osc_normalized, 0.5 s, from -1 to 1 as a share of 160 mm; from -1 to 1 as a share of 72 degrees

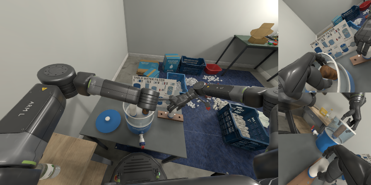R 423 -282 111, -4 21 -98, -19 96 21, 53, tips 15 13 124, 24 80 125, 6 81 126, -10 40 66, -22 39 59. L 398 -75 237, 0 0 -100, -100 4 0, 54, tips 16 -12 124, 24 -81 125, 6 -81 126, -10 -40 66, -21 -39 60. Base. Head -4 46. Camera 100 -8 697, 65 -5 -76, -7 -100 0

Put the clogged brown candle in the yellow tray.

[0.000, 0.000, 0.000, 0.000, 0.000, 0.000, 0.16, 0.002, 0.049, 0.000, 0.000, -0.047, 0.000, 0.000, -0.049, 0.000, 0.000, 0.000, 0.000, 0.000, 0.000, 0.000, 0.000, 0.000, 0.000, 0.000, 0.000, 0.000, 0.15, -0.004, -0.049, 0.002, 0.000, 0.046, 0.000, 0.000, 0.047, 0.000, 0.000, 0.000, 0.000, 0.000, 0.000, 0.000, 0.000, 0.000, 0.000, 0.000, 0.000]
